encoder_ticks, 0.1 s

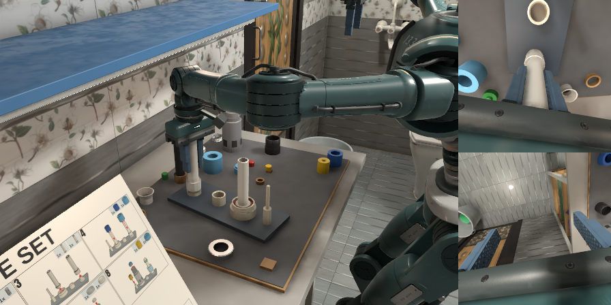R joints 138 70 -100 120 -57 111 -125, 309 -298 1191, 0 0 -100, 0 100 0, 110. L joints 95 45 -103 80 -85 81 -164, 539 283 952, 0 0 -100, 32 95 0, 25. Torso joints 413. Base. Camera 67 1016 1427, 40 -79 -46, -89 -45 -1
3617,2842,908,3411,1397,3315,624,110,3126,2561,879,2961,1081,2973,178,25,413,0,0,2048

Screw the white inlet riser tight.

3617,2843,908,3411,1397,3315,624,110,3125,2560,880,2958,1086,2976,266,40,413,0,0,2048
